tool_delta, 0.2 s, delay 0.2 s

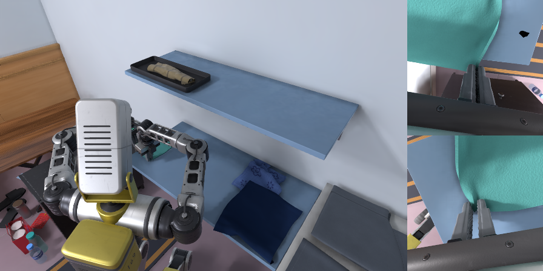R -297 858 893, -10 99 10, 68 0 73, 10. L -383 844 984, 11 99 -8, -72 2 -70, 2. Base. Camera 873, -2 63 78, 100 3 0

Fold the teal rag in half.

R500500502500499500497 L500500500500500500498 B500500500
